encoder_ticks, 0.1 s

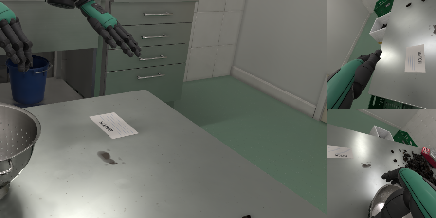R joints 59 72 -9 120 74 -97 31, 489 -339 211, 0 0 -100, 100 0 0, 96, tips 15 -12 123, 21 106 124, 4 106 125, -13 107 122, -28 104 102. L joints 96 23 -67 97 51 -90 55, 595 -3 138, 2 0 -100, -99 16 -2, 28, tips 56 -104 75, 26 -141 100, 4 -153 102, -18 -144 98, -39 -120 89. Torso joints 145. Camera 908 -1080 510, -10 90 -42, 98 17 12
2715,2871,1948,3409,2888,944,2400,96,15,-12,123,21,106,124,4,106,125,-13,107,122,-28,104,102,3141,2313,1290,3151,2627,1026,2678,28,56,-104,75,26,-141,100,4,-153,102,-18,-144,98,-39,-120,89,145

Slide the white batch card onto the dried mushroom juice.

2716,2870,1947,3409,2887,943,2400,96,15,-12,123,21,106,124,4,106,125,-13,107,122,-28,104,102,3090,2303,1266,3162,2597,1124,2624,28,56,-103,75,26,-144,97,4,-153,102,-18,-144,98,-40,-123,85,145
